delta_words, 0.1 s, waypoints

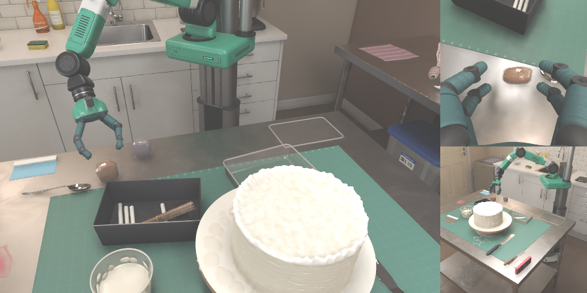R -333 544 767, 34 77 -54, -85 0 -53, 72, tips 18 -44 147, 18 44 146, -18 44 146, -18 -43 146. Camera 638, 0 57 82, 100 0 0

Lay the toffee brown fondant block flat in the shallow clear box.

R left 3 down 2 near 2 cw 1 open 1t500500500i500500500m500500500r500500500
